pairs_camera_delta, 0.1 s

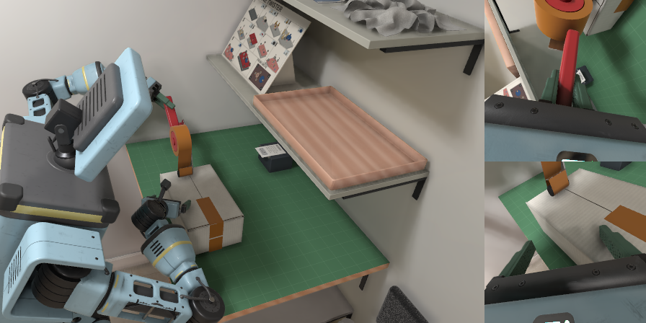R -238 131 1352, 14 -11 98, 98 13 -12, 110. L -268 -201 1518, 79 61 5, -31 33 89, 22. Base. Camera 1861, 7 -81 -58

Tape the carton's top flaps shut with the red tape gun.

R: position x=+0 y=+3 z=+2 rotation rx=-0.5 ry=-0.5 rz=+0.9 | L: position x=-10 y=-10 z=+21 rotation rx=+0.2 ry=-0.3 rz=-0.1 grip=-22 | base forward=+0 left=+0 turn_left=+0.0
